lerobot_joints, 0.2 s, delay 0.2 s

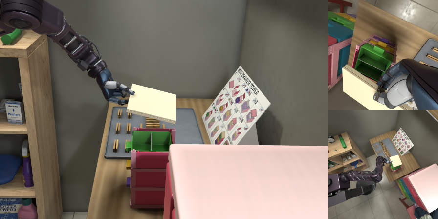R joints 46 128 -85 117 49 -63 -59, 100 -660 1104, -23 -96 -13, 8 11 -99, 7, tips 12 27 105, 19 46 105, 5 46 105, -9 36 47, -18 35 43. Torso joints 751. Base. Camera -897 -770 1525, 91 1 -42, 3 -100 5
{"j1.pos": 46.5, "j2.pos": 128.4, "j3.pos": -84.5, "j4.pos": 116.8, "j5.pos": 48.7, "j6.pos": -62.5, "j7.pos": -58.9, "grip.pos": 9, "thumb_x.pos": 12.3, "thumb_y.pos": 26.6, "thumb_z.pos": 104.5, "index_x.pos": 19.0, "index_y.pos": 46.3, "index_z.pos": 104.9, "middle_x.pos": 5.4, "middle_y.pos": 45.9, "middle_z.pos": 104.7, "ring_x.pos": -8.7, "ring_y.pos": 35.9, "ring_z.pos": 46.7, "little_x.pos": -18.3, "little_y.pos": 34.9, "little_z.pos": 43.0, "t1.pos": 751.5, "forward.pos": 0.0, "left.pos": 0.0, "turn_left.pos": 0.0}

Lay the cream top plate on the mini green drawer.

{"j1.pos": 48.7, "j2.pos": 121.1, "j3.pos": -102.9, "j4.pos": 112.5, "j5.pos": 30.2, "j6.pos": -60.3, "j7.pos": -49.8, "grip.pos": 0, "thumb_x.pos": 13.2, "thumb_y.pos": 45.5, "thumb_z.pos": 97.5, "index_x.pos": 18.0, "index_y.pos": 39.3, "index_z.pos": 101.9, "middle_x.pos": 4.4, "middle_y.pos": 36.9, "middle_z.pos": 100.7, "ring_x.pos": -9.0, "ring_y.pos": 35.4, "ring_z.pos": 47.0, "little_x.pos": -17.8, "little_y.pos": 34.2, "little_z.pos": 43.7, "t1.pos": 752.2, "forward.pos": 0.0, "left.pos": 0.0, "turn_left.pos": 0.0}
